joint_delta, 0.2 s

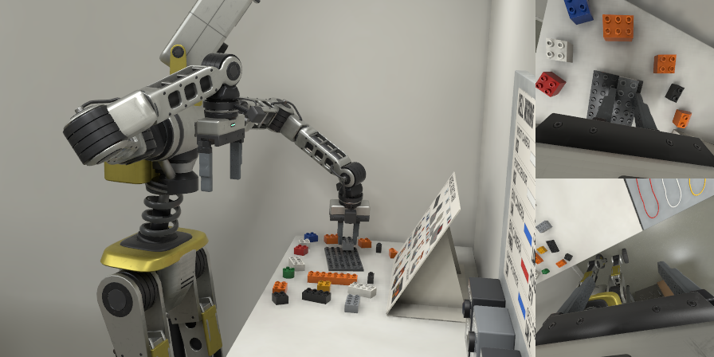R joints 113 68 -78 134 -59 107 -109, 270 -240 370, 0 0 -100, 0 -100 0, 110. L joints -16 84 -15 99 -113 69 -50, 285 528 41, -10 21 -97, 92 39 -1, 31. Torso joints 476. Base. Camera 934 -1533 687, -39 89 -21, 91 40 1

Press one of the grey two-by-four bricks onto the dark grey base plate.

L498502500499502498499489 B500500500
